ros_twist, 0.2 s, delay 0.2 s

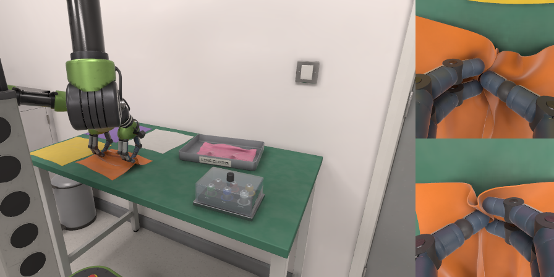R 305 -39 37, 0 0 -100, -100 -5 0, 0, tips 0 -4 142, 12 7 144, -12 7 145. L 301 138 21, -2 0 -100, 100 5 -2, 0, tips 0 5 141, 12 -9 144, -12 -8 144. Base. Camera -320 -807 469, 78 52 -35, 55 -83 0

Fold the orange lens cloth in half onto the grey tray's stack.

right_twist: {linear: {x: -0.002, y: -0.001, z: 0.030}, angular: {x: 0.00, y: 0.00, z: 0.00}}
right_gripper: {position: 0.000}
right_thumb: {thumb_x: 0.000, thumb_y: 0.000, thumb_z: 0.000}
right_index: {index_x: 0.000, index_y: 0.000, index_z: 0.000}
right_middle: {middle_x: 0.000, middle_y: 0.000, middle_z: 0.000}
left_twist: {linear: {x: -0.002, y: 0.003, z: 0.054}, angular: {x: 0.00, y: 0.00, z: 0.00}}
left_gripper: {position: 0.000}
left_thumb: {thumb_x: 0.000, thumb_y: -0.005, thumb_z: -0.004}
left_index: {index_x: 0.000, index_y: 0.000, index_z: 0.000}
left_middle: {middle_x: 0.000, middle_y: 0.007, middle_z: -0.003}
cmd_vel: {linear: {x: 0.000, y: 0.000}, angular: {z: 0.00}}
